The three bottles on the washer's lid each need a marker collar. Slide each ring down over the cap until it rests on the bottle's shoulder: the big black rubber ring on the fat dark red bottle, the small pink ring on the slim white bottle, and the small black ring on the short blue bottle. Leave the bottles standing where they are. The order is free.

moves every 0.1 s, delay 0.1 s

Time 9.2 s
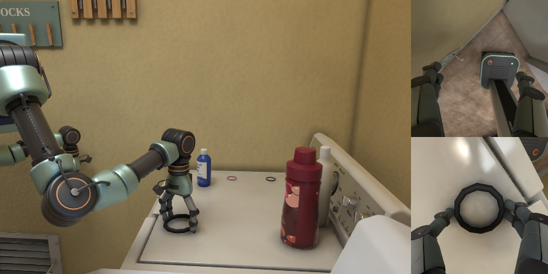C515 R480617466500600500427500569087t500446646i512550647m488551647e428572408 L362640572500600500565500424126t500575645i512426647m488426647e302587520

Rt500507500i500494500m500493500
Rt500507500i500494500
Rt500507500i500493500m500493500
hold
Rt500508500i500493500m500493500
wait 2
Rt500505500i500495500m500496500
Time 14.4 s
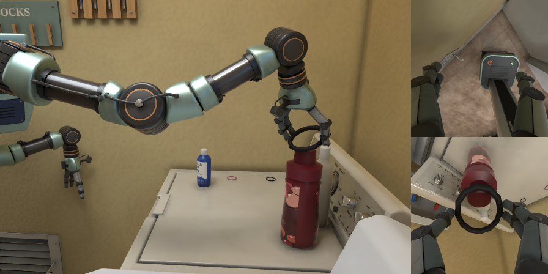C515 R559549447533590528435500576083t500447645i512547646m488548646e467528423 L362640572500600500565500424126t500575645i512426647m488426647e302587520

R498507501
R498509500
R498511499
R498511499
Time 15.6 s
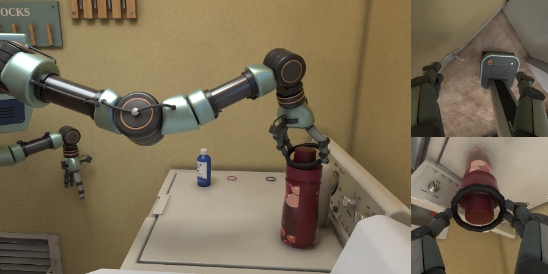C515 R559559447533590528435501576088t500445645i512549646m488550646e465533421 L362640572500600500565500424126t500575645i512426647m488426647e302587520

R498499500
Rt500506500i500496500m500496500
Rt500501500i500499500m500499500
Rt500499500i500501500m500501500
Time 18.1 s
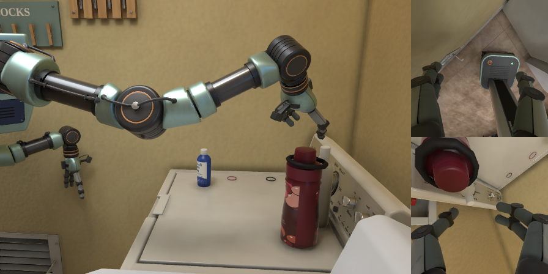C515 R562545459537573558437474573061t500455645i512533634m488532634e466529420 L362640572500600500565500424126t500575645i512426647m488426647e302587520

R497499520520501500500t500510487i500490498m500491498
R497498520519501500500t500511489i500495500m500495500
R496499522520502500500t500509493i500495500m500496500
R494500523520502500500t500507497
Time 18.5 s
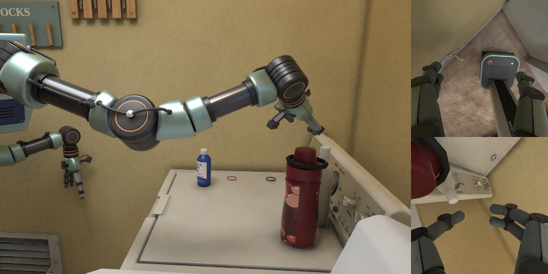C515 R562545468539554575438455564038t500469631i512524631m488523631e463534416 L362640572500600500565500424126t500575645i512426647m488426647e302587520

R494502524519502501500t500505500
R494503525519502501500t500505500
R494506526519503501500t500505500
R493510527519504502500t500505499i500498499m500498499
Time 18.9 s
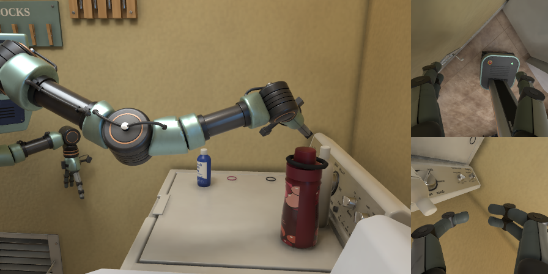C515 R560546480541529586442435549028t500476629i512521631m488521631e459543414 L362640572500600500565500424126t500575645i512426647m488426647e302587520

R493513528518506503500t500500499i500499500m500499500
R494516530518507504500t500500501i500501500
R494518530517509504500i500501500m500501500
R494521530517510504500
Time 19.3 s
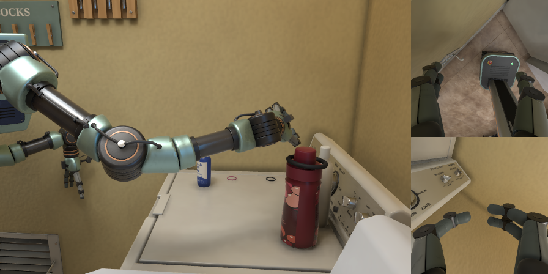C515 R558553492549509587450421536026t500478630i512521631m488521630e454553418 L362640572500600500565500424126t500575645i512426647m488426647e302587520

R494522529515511505500
R494522529514512506500t500500499
R493522529513513506500
R492523529512513506500
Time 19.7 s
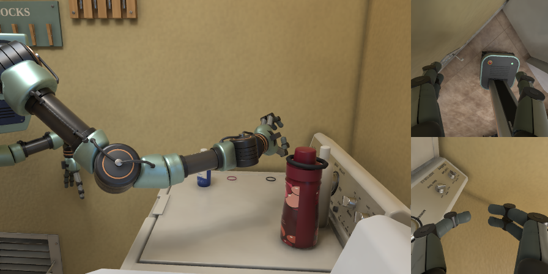C515 R557561503561498579461412527026t500478630i512521630m488521630e449561424 L362640572500600500565500424126t500575645i512426647m488426647e302587520

R491522529511513507500
R491520529510514508500
R491517528509513508500
R491512524507511507500
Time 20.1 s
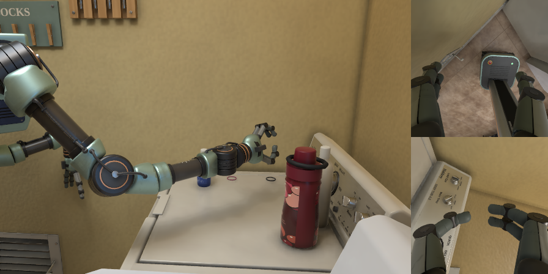C515 R554571514576494565476405519026t500478629i512521630m488521630e441570436 L362640572500600500565500424126t500575645i512426647m488426647e302587520

R492508519506509506500
R491508519506510506500
R489509523507511509500
R486510529508512512500
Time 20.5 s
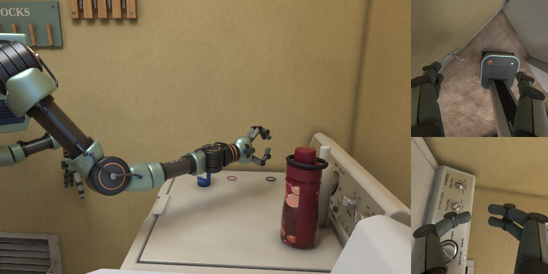C515 R552575523585495553487402513026t500478629i512521630m488521630e436574447 L362640572500600500565500424126t500575645i512426647m488426647e302587520

R483509532508512513500
R482506532507512513500
R483505530507511514500
R484504529508510515500
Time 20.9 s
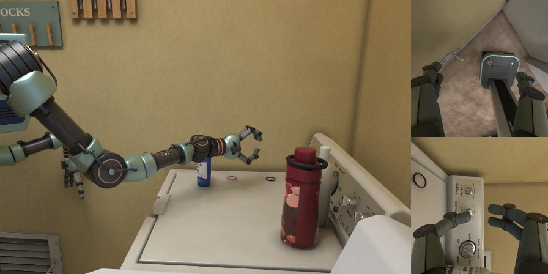C515 R545579535592507538507400502026t500478629i512521630m488521630e429575462 L362640572500600500565500424126t500575645i512426647m488426647e302587520

R484504526508508516500
R485503525507506517500
R486504524507505517500
R488505522507504518500
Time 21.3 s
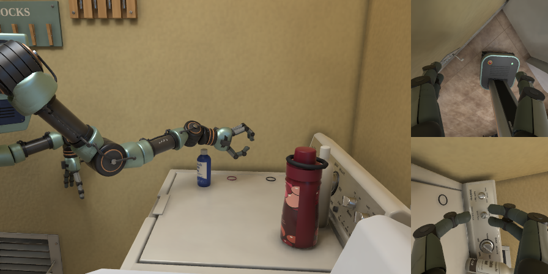C515 R539582547592525529529405490026t500478629i512521630m488521630e426571475 L362640572500600500565500424126t500575645i512426647m488426647e302587520

R489506519507503518500
R491506515505501516500
R494504508503500509500
R498500502
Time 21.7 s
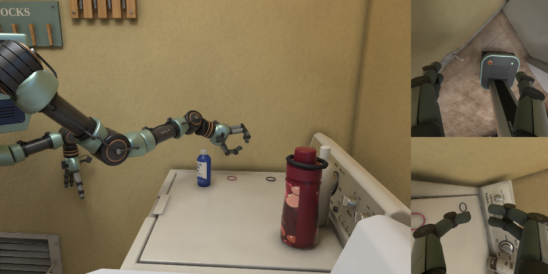C515 R535585554585544529550415481026t500478629i512521630m488521630e428566482 L362640572500600500565500424126t500575645i512426647m488426647e302587520

R499499499500500501500
hold
hold
hold
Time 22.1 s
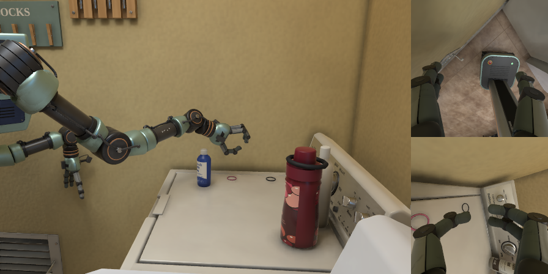C515 R535585555584545529551416481026t500478629i512521630m488521630e428565482 L362640572500600500565500424126t500575645i512426647m488426647e302587520

hold
R500499498
R500499497
hold
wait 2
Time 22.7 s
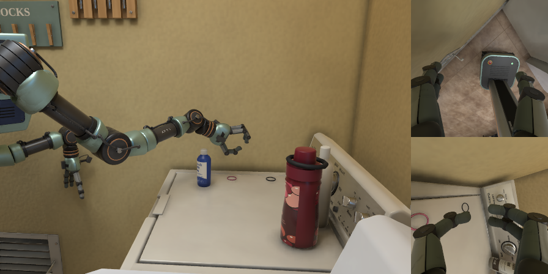C515 R535586554584545529551416481026t500478629i512521630m488521630e428565482 L362640572500600500565500424126t500575645i512426647m488426647e302587520

R497502505503500507500
R494506510506499515500
R493507511507499518500
R493509509506498518500
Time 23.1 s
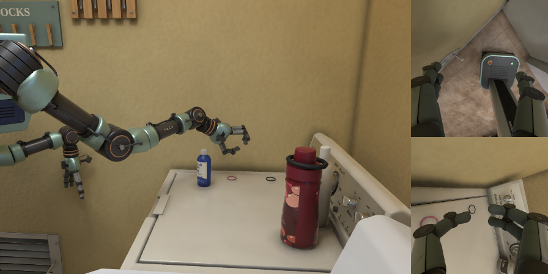C515 R534588557578554532562425477026t500478629i512521630m488521630e430563483 L362640572500600500565500424126t500575645i512426647m488426647e302587520

R493507507506497518500
R494506505507497518500
R493504504508497519500
R493503503508496519500
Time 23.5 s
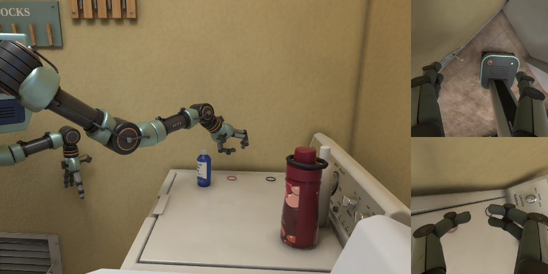C515 R531592561561568540579446473026t500478629i512521630m488521630e436558483 L362640572500600500565500424126t500575645i512426647m488426647e302587520

R493502503508496518500
R493500502508496517500
R491498501508496516500
R492497500507496514500
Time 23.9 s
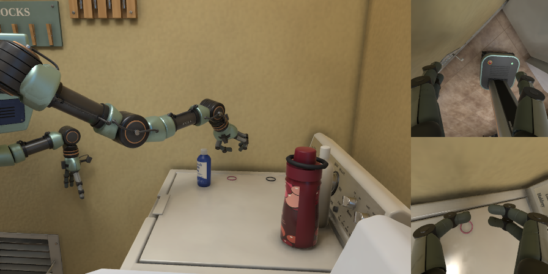C515 R528593562540576551592470473026t500478629i512521630m488521630e442553482 L362640572500600500565500424126t500575645i512426647m488426647e302587520

R493497501506497510500
R495498500503498506500
R497498500502499503500
hold
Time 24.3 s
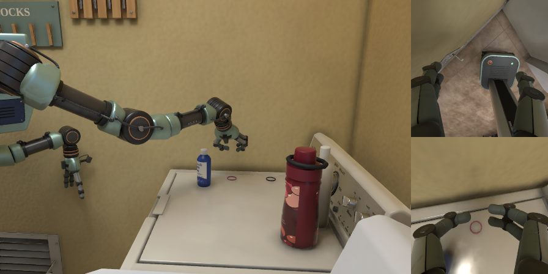C515 R525592563528577558596484475026t500478629i512521630m488521630e446550480 L362640572500600500565500424126t500575645i512426647m488426647e302587520

hold
hold
hold
R498499499
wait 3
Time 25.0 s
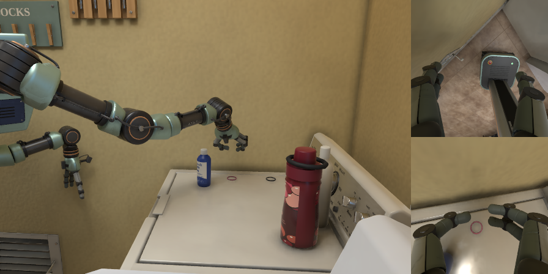C515 R525592563527577558596485475026t500478629i512521630m488521630e446550480 L362640572500600500565500424126t500575645i512426647m488426647e302587520

R498501499 L499501499
R498507499e501507501 L499508499e501509501
R499516499e501515501 L499517500e501518501
R499523499e501520501 L500524500e501523501
R500525500e501519501 L500525500e501522501
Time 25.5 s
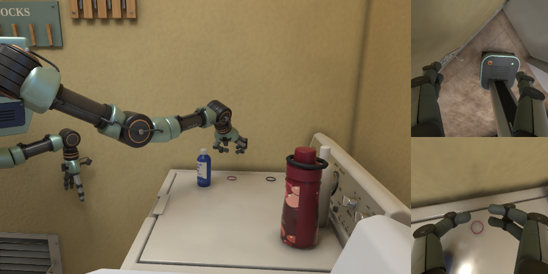C515 R525596563527577558596485475026t500478629i512521630m488521630e446553480 L362643572500600500565500424126t500575645i512426647m488426647e302591520

R499523500e501519501 L500523499e501521501
R498521499e501520501 L499522499e501522501
R498517499e501520501 L499518499e501522501
R499511499e501517501 L499512500e501520501
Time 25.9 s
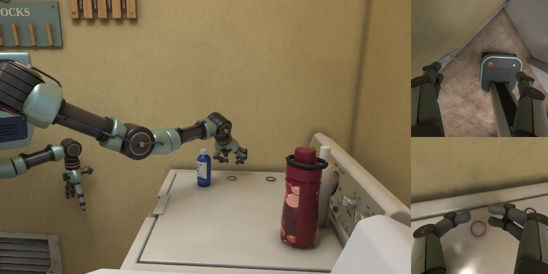C515 R525606563527577558596485475026t500478629i512521630m488521630e446562480 L362654572500600500565500424126t500575645i512426647m488426647e302600520

L499504500
hold
hold
hold
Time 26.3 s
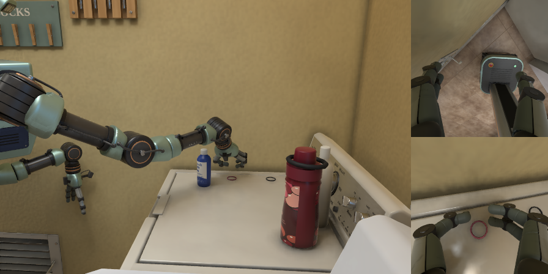C515 R525609563527577558596485475026t500478629i512521630m488521630e446567480 L362657572500600500565500424126t500575645i512426647m488426647e302605520

hold
R500505500
R502511501
R501516500
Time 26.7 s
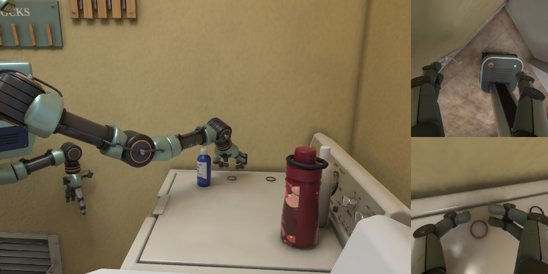C515 R525611563527577558596485475026t500478629i512521630m488521630e446567480 L362657572500600500565500424126t500575645i512426647m488426647e302605520

R500518500
R499517499
R499511499
R499506499
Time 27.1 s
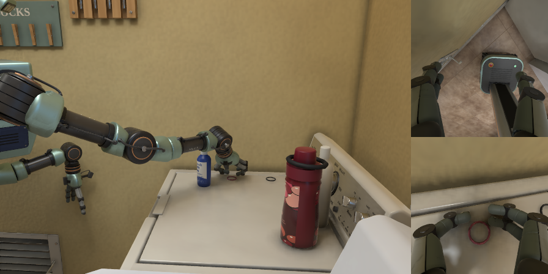C515 R526618563527577558596485475026t500478629i512521630m488521630e447564481 L362657572500600500565500424126t500575645i512426647m488426647e302605520

R499501499
Rm500500501
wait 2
R498500499
R498500499499500500500m500500501
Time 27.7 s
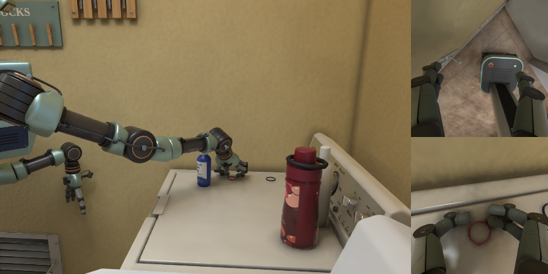C515 R526619563528577558596485475026t500478629i512521630m488521630e447564481 L362657572500600500565500424126t500575645i512426647m488426647e302605520

R498500497498500501500
R498500494497500501500
R497500488495500502500
R497500484493500503500
